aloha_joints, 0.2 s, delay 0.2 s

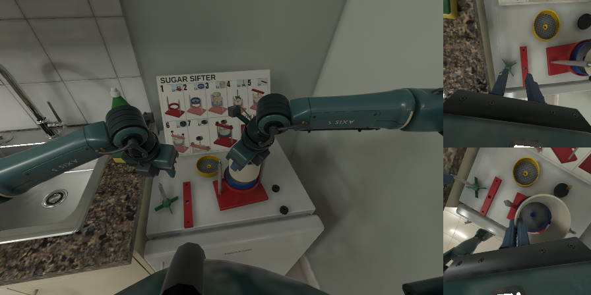R joints 93 44 -100 117 -104 64 35, 449 -103 1034, 27 23 -94, 67 -74 1, 4. L joints 67 35 -72 112 -120 90 54, 464 95 1022, 28 -9 -95, -29 -96 0, 36. Torso joints 492. Base. Head -8 43. Camera 111 -12 1425, 72 -11 -68, -15 -99 0
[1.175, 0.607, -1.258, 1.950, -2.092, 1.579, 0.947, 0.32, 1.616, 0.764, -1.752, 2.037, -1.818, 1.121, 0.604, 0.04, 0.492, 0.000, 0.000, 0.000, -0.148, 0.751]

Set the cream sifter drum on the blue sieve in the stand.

[1.175, 0.607, -1.258, 1.950, -2.092, 1.579, 0.947, 0.32, 1.601, 0.760, -1.753, 2.024, -1.828, 1.105, 0.600, 0.00, 0.492, 0.000, 0.000, 0.000, -0.149, 0.751]
